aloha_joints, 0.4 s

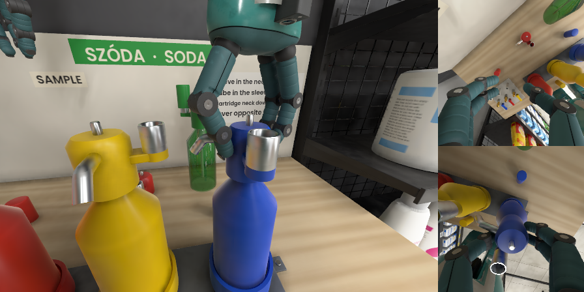R joints 103 45 -73 114 99 -88 150, 368 -34 241, 0 1 -100, 52 -85 0, 41, tips 0 -29 145, 12 29 146, -12 29 146. L joints 130 72 -112 79 -59 88 -95, 517 335 361, -1 0 -100, -50 -87 0, 40, tips 0 29 145, 12 -28 146, -12 -28 146. Torso joints 471. Base. Camera 200 -1 300, 93 -1 -37, -1 -100 0
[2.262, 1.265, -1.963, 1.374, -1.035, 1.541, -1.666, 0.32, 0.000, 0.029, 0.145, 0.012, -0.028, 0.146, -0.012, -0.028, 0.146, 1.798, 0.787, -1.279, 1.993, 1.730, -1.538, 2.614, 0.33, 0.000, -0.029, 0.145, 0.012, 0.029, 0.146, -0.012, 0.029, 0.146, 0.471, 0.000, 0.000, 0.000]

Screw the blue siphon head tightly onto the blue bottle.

[2.263, 1.267, -1.963, 1.376, -1.035, 1.541, -1.665, 0.32, 0.000, 0.029, 0.145, 0.012, -0.027, 0.146, -0.012, -0.028, 0.146, 1.832, 0.799, -1.246, 1.980, 1.780, -1.572, 2.589, 0.38, 0.000, -0.033, 0.145, 0.012, 0.032, 0.146, -0.012, 0.033, 0.146, 0.471, 0.000, 0.000, 0.000]
